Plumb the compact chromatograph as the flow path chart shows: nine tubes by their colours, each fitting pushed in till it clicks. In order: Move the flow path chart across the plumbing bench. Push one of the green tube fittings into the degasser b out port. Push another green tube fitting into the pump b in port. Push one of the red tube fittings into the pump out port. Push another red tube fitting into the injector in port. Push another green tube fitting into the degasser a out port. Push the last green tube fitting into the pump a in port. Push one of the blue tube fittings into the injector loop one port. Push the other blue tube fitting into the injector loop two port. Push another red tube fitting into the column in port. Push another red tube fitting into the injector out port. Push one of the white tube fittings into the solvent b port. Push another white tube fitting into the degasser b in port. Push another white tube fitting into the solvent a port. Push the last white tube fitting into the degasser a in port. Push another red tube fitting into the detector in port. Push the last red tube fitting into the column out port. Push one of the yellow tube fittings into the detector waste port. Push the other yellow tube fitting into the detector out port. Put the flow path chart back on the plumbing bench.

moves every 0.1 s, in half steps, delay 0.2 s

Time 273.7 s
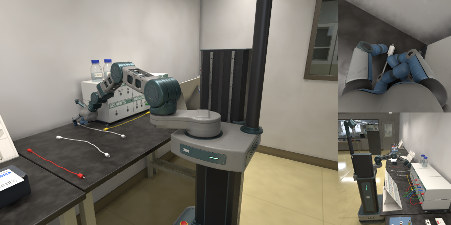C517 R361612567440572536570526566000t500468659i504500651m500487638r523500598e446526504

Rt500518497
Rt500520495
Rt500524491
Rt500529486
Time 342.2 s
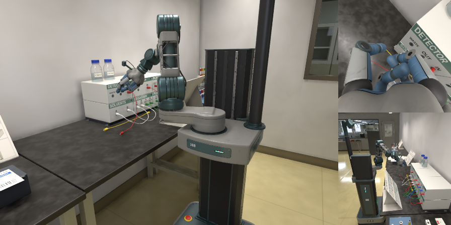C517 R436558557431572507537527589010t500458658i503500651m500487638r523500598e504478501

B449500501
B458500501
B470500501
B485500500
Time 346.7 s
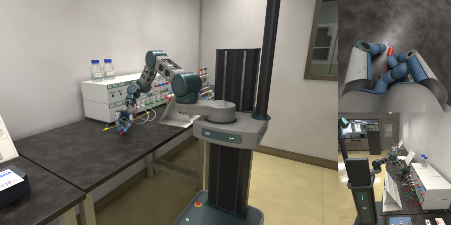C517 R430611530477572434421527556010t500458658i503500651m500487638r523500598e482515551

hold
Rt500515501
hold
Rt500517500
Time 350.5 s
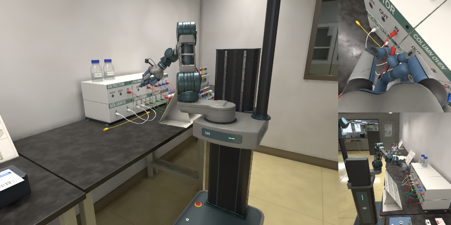C517 R460558600431572511542527587000t500474661i503500651m500487638r523500598e521481537

R482538534502512499500
R485524514
R493508504
hold
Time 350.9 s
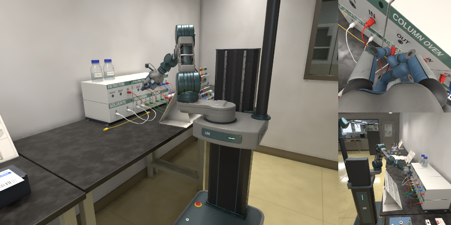C517 R458567611434572521554526580000t500474661i503500651m500487638r523500598e519484542

R499498498501502502500
hold
hold
hold
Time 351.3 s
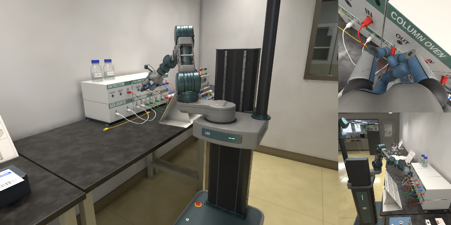C517 R458567611434572522554526580000t500474661i503500651m500487638r523500598e519484542

hold
R500500500
R501500502
hold
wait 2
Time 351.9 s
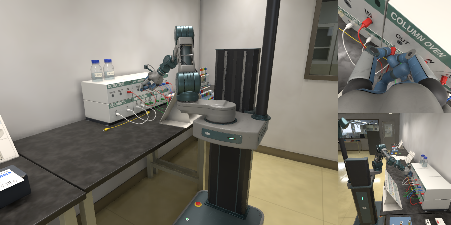C517 R458567611434572522554526580000t500474661i503500651m500487638r523500598e519484542

R497500499499508498500
R497500499499516498500
R495500498499522498500
R496500500499528498500
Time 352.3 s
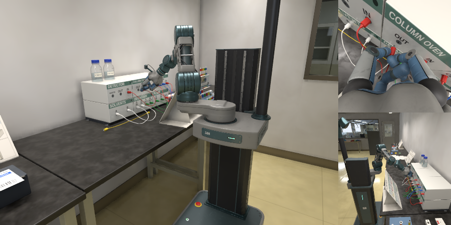C517 R458567611435572525559526577000t500474661i503500651m500487638r523500598e518483540

R494500501501526497500
R494500501501520497500
R492498506499512498500
R490498507
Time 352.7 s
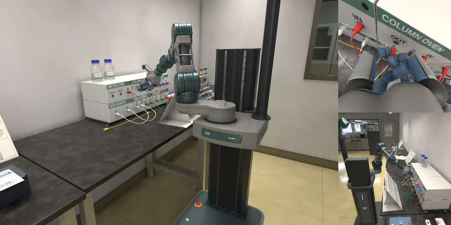C517 R457567611441573535571526565000t500474661i503500651m500487638r523500598e515482533

R488500508500502500500
R489498505
R494498505
hold
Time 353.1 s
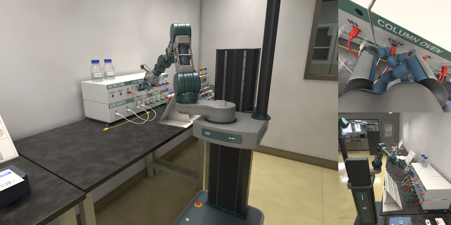C517 R455567613442573536573526563000t500474661i503500651m500487638r523500598e514482533

hold
hold
hold
R496502505502502499500
R495502503502504499500
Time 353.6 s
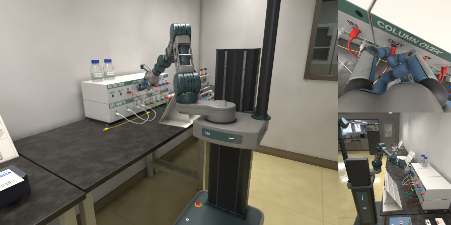C517 R455567613442573536573526563000t500474661i503500651m500487638r523500598e514482533

R496502502500506500500
R495502503500506500500
R494502505
R490500507
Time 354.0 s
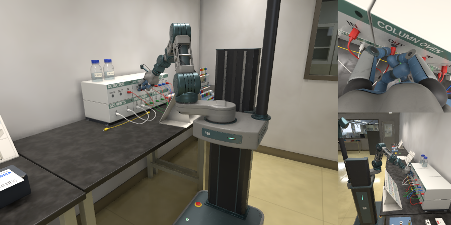C517 R455567612444573538575526561000t500474661i503500651m500487638r523500598e514482532

R489500510500502500500
R488500511
R488500511t500511494
R488500511t500515491
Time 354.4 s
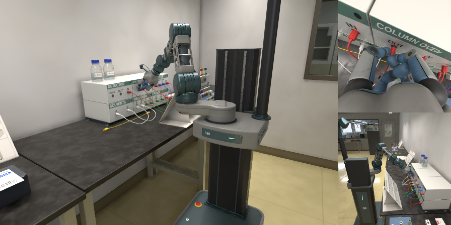C517 R454567613444574538575526561000t500474661i503500651m500487638r523500598e513482532

R488502511t500518490
Rt500524487
Rt500528485
hold
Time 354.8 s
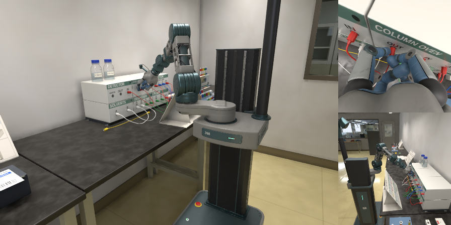C517 R453567614444574538575526561000t500473659i503500651m500487637r523500598e513483533

Rt500527486
Rt500527487
R498500501t500526487
R503500496500500500500t500526488
R504500495
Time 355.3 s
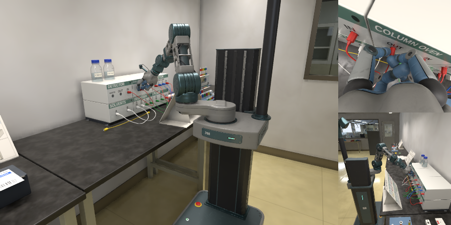C517 R453567613444574538575526561000t500474659i503500651m500487637r523500598e513483532

hold
hold
Rt500485499i487500490
Rt500489496i485500488
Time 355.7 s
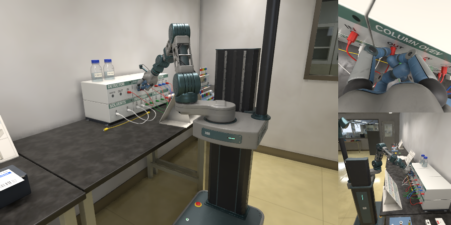C517 R453567613444573539575526560000t500474659i503500651m500487638r523500598e513482532

Rt500490496i485500489
Rt500487499
Rt500493502
Rt500498502
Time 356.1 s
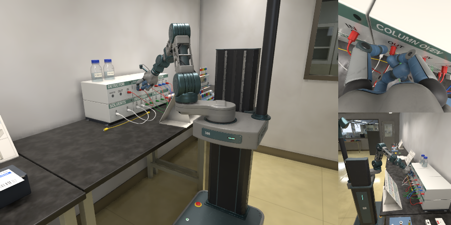C517 R454567613444574538575526560008t500461655i503500651m500487638r523500598e513482532

hold
hold
hold
R510486493
R521470485
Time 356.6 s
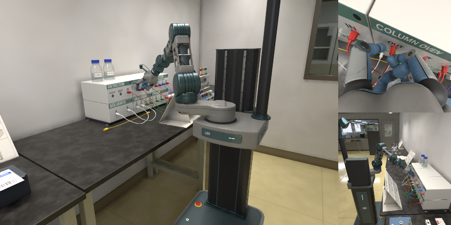C517 R454567613444574538575526561010t500458657i503500651m500487638r523500598e513482532

R535458471
R545456461
R550456452
R550460448
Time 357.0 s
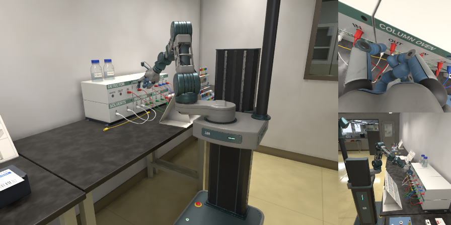C517 R459560609444573539575526560010t500458657i503500651m500487638r523500598e517479523

R540470455
R529478465
R515488481
hold
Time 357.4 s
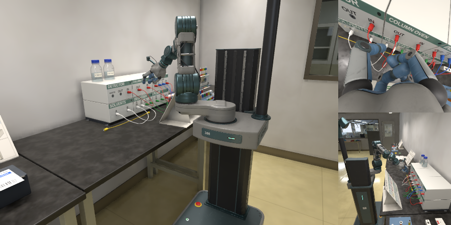C517 R468553600444573539576525560010t500458657i503500651m500487638r523500598e519476513

R500500500
hold
hold
B502500500
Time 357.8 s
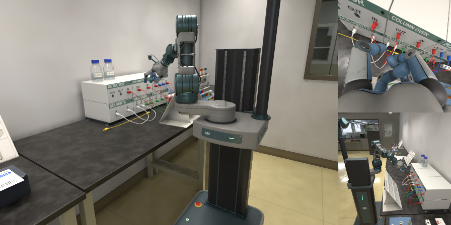C517 R470552598444574538575526560010t500458657i503500651m500487638r523500598e520476510

B509500499
B519500499
B529500498
B538500498
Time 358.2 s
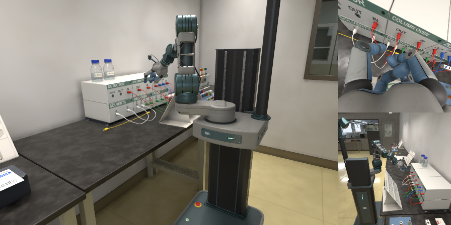C517 R469552596444574538575526560010t500458657i503500651m500487638r523500598e518476507

B545500497
B552500497
B559500496
B563500496
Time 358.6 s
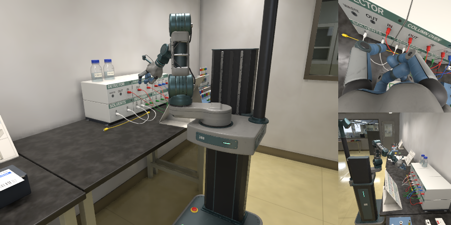C517 R460552582444574539576526560010t500458657i503500651m500487638r523500598e507476491

B566500495
B567499495
B567499495
B565500497
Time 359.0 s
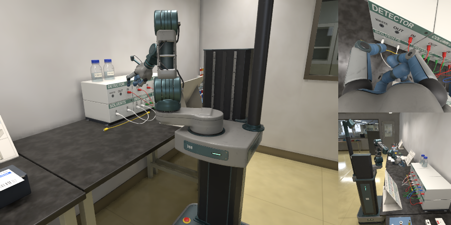C517 R445552559445574539577526559010t500458657i503500651m500487638r523500598e491476468

B562500499
B557500497
B551500497
B543500497
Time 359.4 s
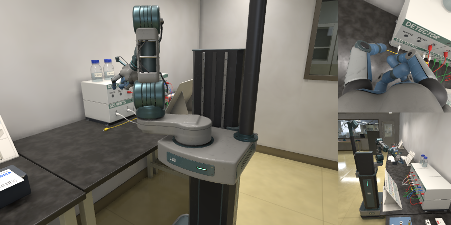C517 R430552537445574540577526558010t500458657i503500651m500487638r523500598e476476446

B535500498
B526500498
B516500499
B507500500
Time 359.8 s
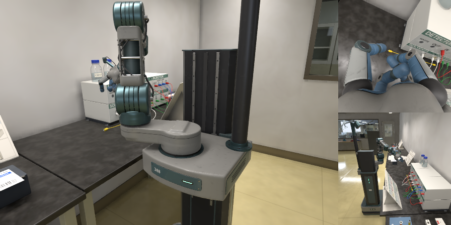C517 R421552523446574541578525558010t500458657i503500651m500487638r523500598e467476433

hold
hold
hold
hold
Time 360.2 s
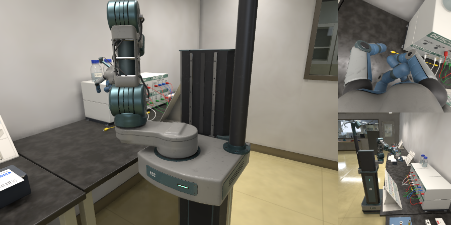C517 R419552521446574541578526557010t500458657i503500651m500487638r523500598e465476432

R499504503498502501500
R499514510495510498500
R497528523489518497500
R494546531485528497500
R491560537482538496500
